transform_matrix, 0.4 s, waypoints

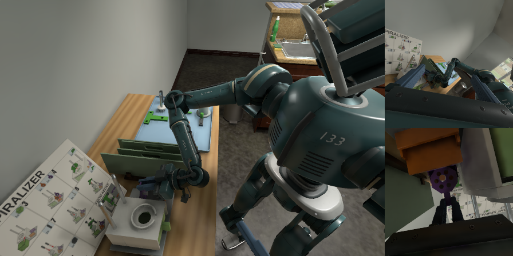R 514 -222 113, 77 -51 -38, 55 84 0, 13. L 483 134 423, -7 -99 -10, -91 2 42, 110. Base. Camera 537 190 715, -35 -66 -66, -89 46 1
right matrix: -0.314 0.548 0.775 0.514 0.209 0.836 -0.507 -0.222 -0.926 0.002 -0.377 0.113; gripper: 0.013
left matrix: 0.410 -0.910 -0.066 0.483 -0.119 0.018 -0.993 0.134 0.904 0.415 -0.101 0.423; gripper: 0.110
base: 0.000 0.000 0.000

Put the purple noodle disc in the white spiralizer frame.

right matrix: -0.315 0.547 0.775 0.513 0.209 0.837 -0.506 -0.221 -0.926 0.003 -0.378 0.102; gripper: 0.000
left matrix: 0.410 -0.910 -0.066 0.483 -0.119 0.018 -0.993 0.135 0.904 0.415 -0.101 0.423
